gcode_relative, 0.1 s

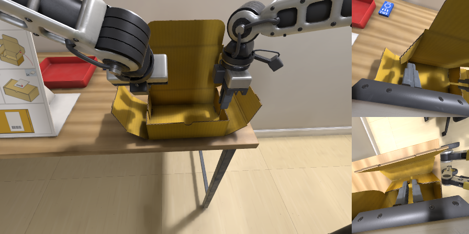R 468 -153 66, 2 0 -100, -100 0 -2, 11. L 474 58 131, 64 1 -77, 1 -100 0, 0. Base. Head -2 47. Camera 119 -3 384, 68 -3 -73, -4 -100 0

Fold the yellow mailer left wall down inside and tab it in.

T1 G91 G1 X-0.1 Y-0.1 Z-1.2 A0.1 B0.4 C0.4 S11.6
T2 G91 G1 X12.5 Y11.6 Z0.4 A0.0 B0.0 C0.0 S0.3
